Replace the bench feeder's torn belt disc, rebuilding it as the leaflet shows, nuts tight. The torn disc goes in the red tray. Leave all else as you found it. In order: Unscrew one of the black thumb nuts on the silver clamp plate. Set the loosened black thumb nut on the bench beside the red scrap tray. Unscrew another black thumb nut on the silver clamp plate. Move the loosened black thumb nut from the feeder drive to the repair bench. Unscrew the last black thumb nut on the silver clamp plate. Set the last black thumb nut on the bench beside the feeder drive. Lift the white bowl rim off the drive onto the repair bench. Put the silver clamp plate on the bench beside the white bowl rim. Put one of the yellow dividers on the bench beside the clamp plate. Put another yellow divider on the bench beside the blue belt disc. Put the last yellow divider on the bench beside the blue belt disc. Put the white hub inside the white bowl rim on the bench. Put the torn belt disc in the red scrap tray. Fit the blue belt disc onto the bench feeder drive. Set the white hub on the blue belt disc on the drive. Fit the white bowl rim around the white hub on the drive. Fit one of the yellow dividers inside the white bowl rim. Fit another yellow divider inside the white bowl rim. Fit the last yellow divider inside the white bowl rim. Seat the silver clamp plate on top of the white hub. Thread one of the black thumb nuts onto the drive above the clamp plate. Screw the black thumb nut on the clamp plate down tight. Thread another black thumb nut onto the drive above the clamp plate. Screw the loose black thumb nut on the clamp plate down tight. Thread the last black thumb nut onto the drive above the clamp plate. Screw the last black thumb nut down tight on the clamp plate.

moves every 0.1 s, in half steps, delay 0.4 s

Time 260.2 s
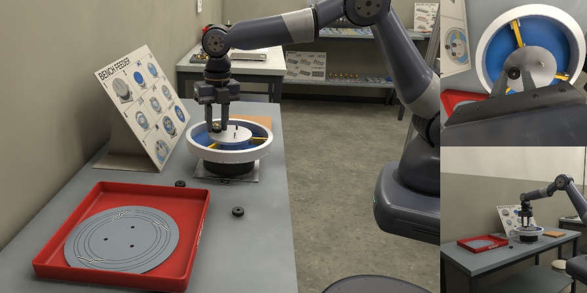C525 R501599473500600501589500546031e583515464

R502498500500380500500
R502498500500378500500
R502500500498380500500
R502500500498380500500
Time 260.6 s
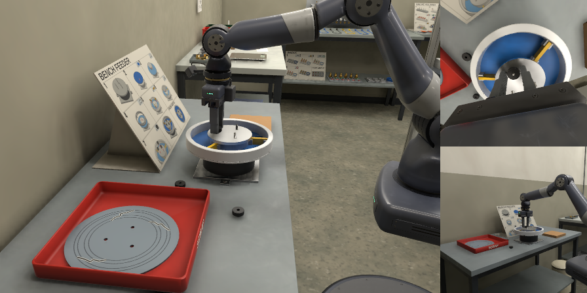C525 R501599473500600501520499598031e583515464

R504498502500382502500
R504496502500378502500
R502496502500380502500
R502500500500382500500
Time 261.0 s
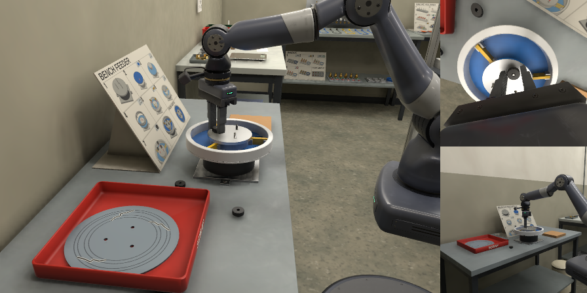C525 R501599473500600500435500576031e583516464

R502500500500380500500
R502498500500380502500
R502498502500380502500
R504498502500388502500
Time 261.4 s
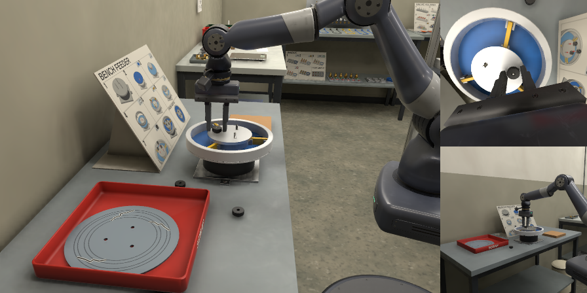C525 R501598473500600500400500497031e583515465

R504498500500428500500
hold
hold
hold
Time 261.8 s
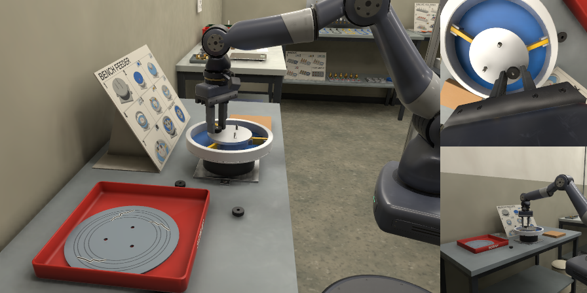C525 R501599473500600500440500420031e583516464

R502498502500550500469
R502498502500600500500
R502498500500618500500
R502498500500620500500
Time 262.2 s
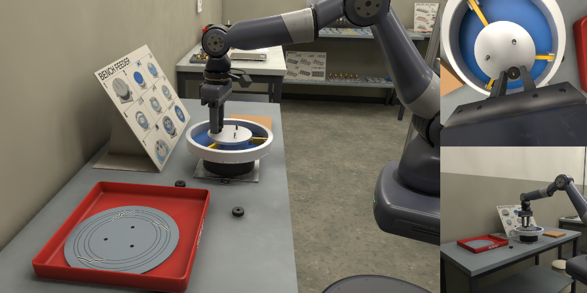C525 R501599473500600500468500405031e583516464

R502498500500620500500
R502498500500620500500
R502498500500620500500
R502498500500620500500
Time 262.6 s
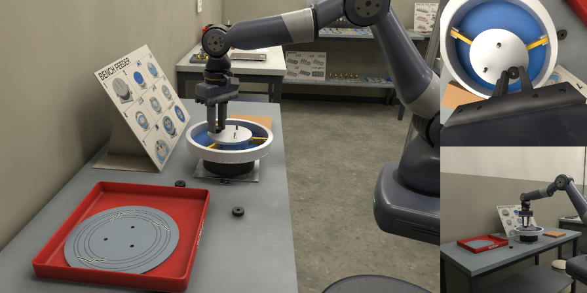C525 R501599473500600500421500439024e583516465

R500498500500620498500
R500498500500620498500
R500498500500622500500
R500498500500620500500
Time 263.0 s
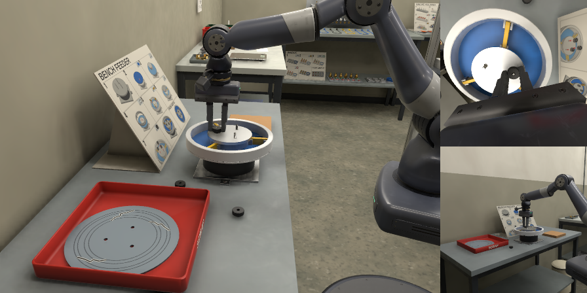C525 R501599473499600500403499523024e583515464

R500498500500618500500
R500498500500620500500
R500498502500622502500
R502498502500622500500
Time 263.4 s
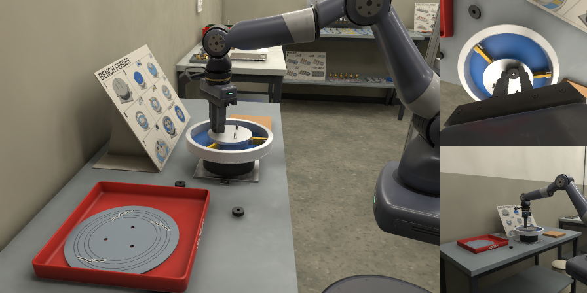C525 R501599473500600501458499591024e583515464

R502498500500622500500
R502498500500620500500
R502498500500622502500
R502498500500624502500
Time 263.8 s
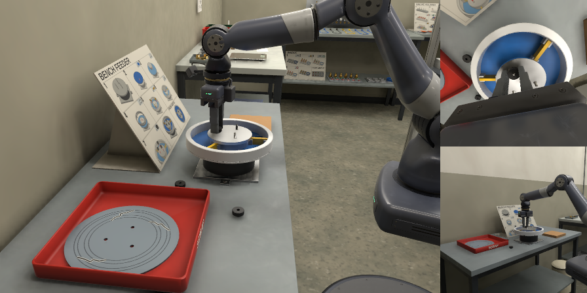C525 R501599473500600501534499594024e583515464

R502498500500624500500
R502498500500616500500
R500498500500576500500
hold
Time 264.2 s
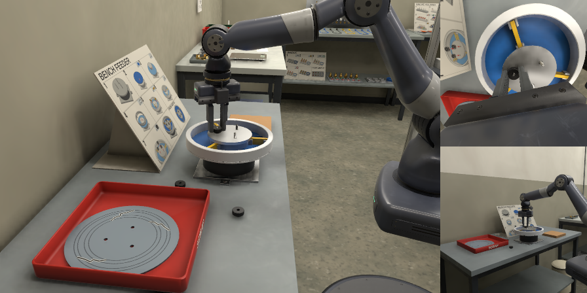C525 R501599473500600501594499533023e583516464

hold
hold
R502498502500550502500
R502498502500600502500
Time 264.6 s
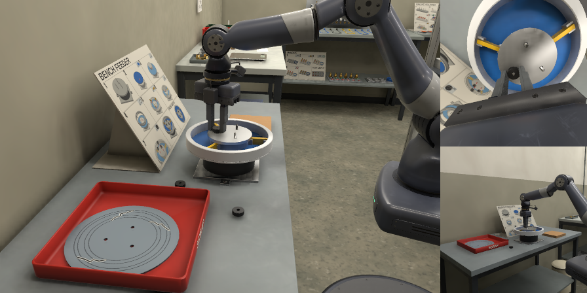C525 R501599473501600501587500450024e583516464

R502498502500620500500
R502498502500616498500
R502498502500576500500
hold
